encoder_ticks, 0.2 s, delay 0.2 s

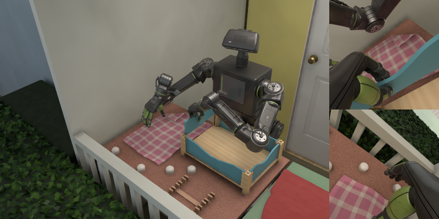R joints 56 28 -25 113 36 -116 35, 507 -197 219, 0 0 -100, 100 0 0, 96, tips 15 -12 123, 21 106 124, 4 106 125, -13 107 122, -28 104 102. L joints 73 21 -63 117 87 -76 3, 319 -62 190, -8 -4 -100, 0 100 -4, 4, tips 16 -37 124, 24 -55 126, 7 -55 125, -11 -43 56, -22 -41 51. Torso joints 358. Base. Camera 1407 888 1281, -54 -61 -58, -71 70 -6
2680,2361,1769,3337,2457,734,2449,96,15,-12,123,21,106,124,4,106,125,-13,107,122,-28,104,102,2875,2286,1334,3381,3040,1182,2079,4,16,-37,124,24,-55,126,7,-55,125,-11,-43,56,-22,-41,51,358,0,0,2048

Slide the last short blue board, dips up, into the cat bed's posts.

2680,2361,1768,3336,2457,734,2449,96,15,-12,123,21,106,124,4,106,125,-13,107,122,-28,104,102,2873,2296,1309,3406,3001,1202,2083,0,17,-51,119,23,-49,123,6,-48,122,-11,-43,55,-22,-41,51,358,0,0,2048
